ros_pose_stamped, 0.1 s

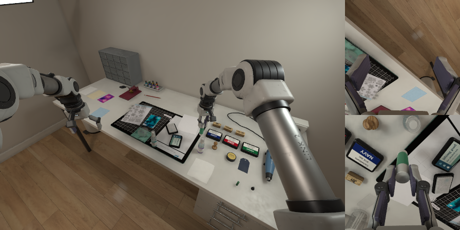R 674 -327 915, 0 0 -100, 0 100 0, 22. L 679 248 1002, 0 0 -100, 0 100 0, 96. Camera 140 -21 1476, 75 -18 -64, -24 -97 0
right_pose: {position: {x: 0.6744, y: -0.3269, z: 0.9146}, orientation: {x: -0.001, y: -1.000, z: 0.002, w: 0.000}}
right_gripper: {position: 0.0217}
left_pose: {position: {x: 0.6794, y: 0.2476, z: 1.0024}, orientation: {x: 0.000, y: -1.000, z: -0.001, w: 0.001}}
left_gripper: {position: 0.0960}

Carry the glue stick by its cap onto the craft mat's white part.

right_pose: {position: {x: 0.7027, y: -0.2895, z: 0.9083}, orientation: {x: -0.001, y: -1.000, z: 0.000, w: -0.004}}
right_gripper: {position: 0.0000}
left_pose: {position: {x: 0.6796, y: 0.2483, z: 1.0020}, orientation: {x: 0.000, y: -1.000, z: 0.000, w: 0.000}}
